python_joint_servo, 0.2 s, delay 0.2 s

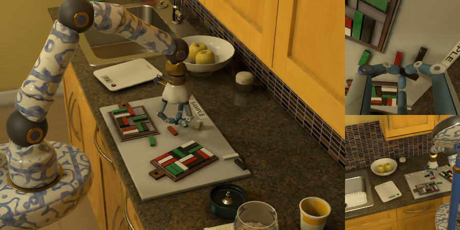R joints -16 26 -11 100 5 54 8, 519 56 48, 1 -1 -100, 100 -9 1, 15, tips 0 -15 132, 14 7 133, -14 7 132. Torso joints 525. Base. Camera 12 -1372 1056, 27 79 -54, 94 -33 -1
arm.servo_j([-0.283, 0.451, -0.200, 1.753, 0.096, 0.942, 0.132])
arm.gripper.move(0.015)
arm.move_thumb(0.000, -0.015, 0.132)
arm.move_index(0.014, 0.007, 0.133)
arm.move_middle(-0.014, 0.007, 0.132)
torso.move(0.525)
base.move(0.000, 0.000, 0.000)

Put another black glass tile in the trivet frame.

arm.servo_j([-0.427, 0.287, -0.160, 2.009, 0.054, 0.854, 0.265])
arm.gripper.move(0.012)
arm.move_index(0.011, 0.006, 0.131)
arm.move_middle(-0.012, 0.007, 0.131)
